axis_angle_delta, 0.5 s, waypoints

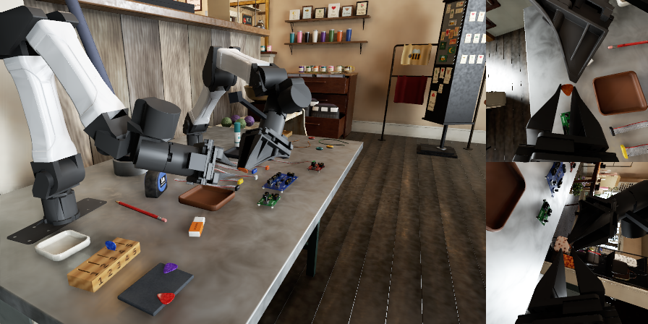R 402 -165 108, 73 62 -30, 4 40 92, 16. L 425 -141 115, -5 -65 -76, -85 43 -31, 21. Camera 640 -731 325, -33 89 -31, 94 35 0

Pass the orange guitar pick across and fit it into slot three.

right position: 0.5 0.3 0.1; rotation: 0.41 -0.82 -0.39 1.0
left gripper: 2.0
